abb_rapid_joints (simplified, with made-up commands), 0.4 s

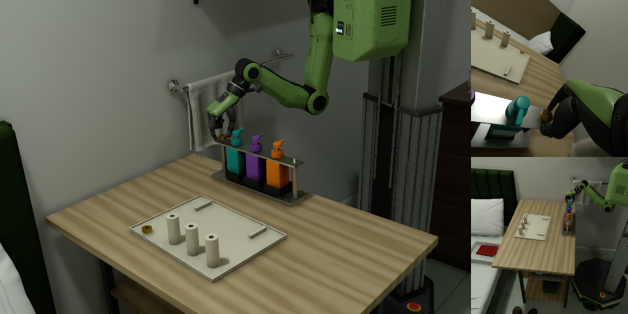R joints 2 3 123 -89 1, 466 -175 902, 0 -4 -100, 100 -2 0, 17, tips 15 24 124, 15 70 126, 7 43 73, -10 41 65. Torso joints 751. Base. Camera 1099 1277 1505, -39 -83 -40, -90 44 -5
MoveAbsJ [2.4,2.9,123.3,-88.7,1.0], v10, fine, tool0;
g_MoveTo 17.0;
Set_thumb [15.0,24.2,124.4];
Set_index [15.4,69.8,125.7];
Set_middle [6.6,42.8,73.0];
Set_ring [-9.8,40.7,65.4];
Set_torso [751.2];
Set_base [0.0,0.0,0.0];

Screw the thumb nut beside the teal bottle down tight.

MoveAbsJ [3.3,6.1,123.0,-89.7,6.3], v50, fine, tool0;
g_MoveTo 16.6;
Set_thumb [14.6,24.6,124.4];
Set_index [14.6,69.0,125.0];
Set_middle [6.6,43.2,74.0];
Set_ring [-9.9,40.9,65.5];
